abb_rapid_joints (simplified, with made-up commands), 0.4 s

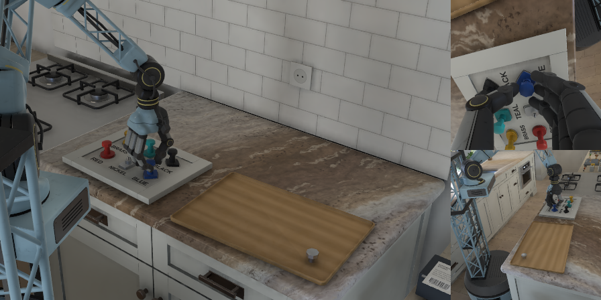R joints -30 54 -45 111 57 42 169, 671 -43 985, -1 -1 -100, -78 62 0, 27, tips 0 -25 176, 30 17 176, 0 26 179, -30 17 176. Torso joints 680. Camera -864 -718 1913, 85 25 -47, 29 -96 2
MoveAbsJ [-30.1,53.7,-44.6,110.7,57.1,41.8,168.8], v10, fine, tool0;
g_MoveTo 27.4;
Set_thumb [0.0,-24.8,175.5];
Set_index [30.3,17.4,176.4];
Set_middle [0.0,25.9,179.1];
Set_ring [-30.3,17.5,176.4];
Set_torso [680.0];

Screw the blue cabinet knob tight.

MoveAbsJ [-25.5,50.2,-37.8,111.2,50.7,37.0,140.4], v80, fine, tool0;
g_MoveTo 31.0;
Set_thumb [0.0,-26.8,175.6];
Set_index [30.3,20.9,176.5];
Set_middle [0.0,29.0,179.1];
Set_ring [-30.3,20.2,176.4];
